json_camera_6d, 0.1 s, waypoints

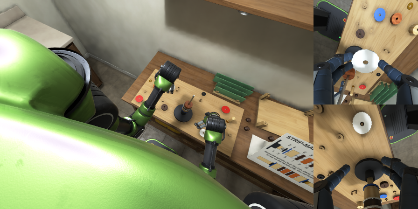R 306 114 789, -13 25 96, -79 56 -25, 66, tips 0 -43 145, 12 41 147, -12 41 147. L 88 -114 731, 9 41 91, 14 -91 39, 51, tips 0 34 145, 12 -34 146, -12 -34 147. Base. Camera 911, 0 -40 -91
{"right": {"position": [0.306, 0.114, 0.789], "rotation": [0.602, 0.788, -0.125, -0.788, 0.562, -0.253], "gripper": 0.066, "thumb": [0.000, -0.043, 0.145], "index": [0.012, 0.041, 0.147], "middle": [-0.012, 0.041, 0.147]}, "left": {"position": [0.088, -0.114, 0.731], "rotation": [-0.986, -0.090, 0.138, 0.138, -0.909, 0.392], "gripper": 0.051, "thumb": [0.000, 0.034, 0.145], "index": [0.012, -0.034, 0.146], "middle": [-0.012, -0.034, 0.147]}, "base": [0.000, 0.000, 0.000]}

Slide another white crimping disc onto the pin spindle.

{"right": {"position": [0.342, 0.170, 0.812], "rotation": [0.587, 0.779, -0.220, -0.807, 0.539, -0.242], "gripper": 0.067, "thumb": [0.000, -0.043, 0.145], "index": [0.012, 0.041, 0.147], "middle": [-0.012, 0.042, 0.147]}, "left": {"position": [0.137, -0.104, 0.677], "rotation": [-0.971, -0.168, 0.172, 0.224, -0.893, 0.391], "gripper": 0.037, "thumb": [0.000, 0.026, 0.144], "index": [0.012, -0.029, 0.146], "middle": [-0.012, -0.026, 0.146]}, "base": [0.000, 0.000, 0.000]}
